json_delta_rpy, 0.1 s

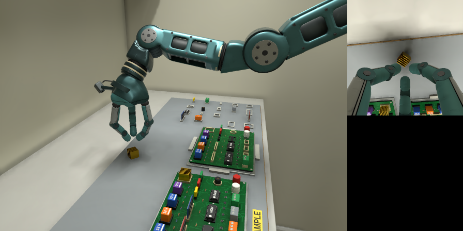R 675 -93 79, 0 0 -100, -78 -63 1, 17, tips 0 -17 152, 15 9 153, -14 8 152. Base. Camera 560 524 388, 1 -92 -38, -100 -1 0

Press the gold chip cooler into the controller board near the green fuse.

{"arm": {"position": {"x": 1.9, "y": 0.0, "z": -1.4}, "rotation": {"roll": -0.1, "pitch": -0.2, "yaw": -1.5}}}
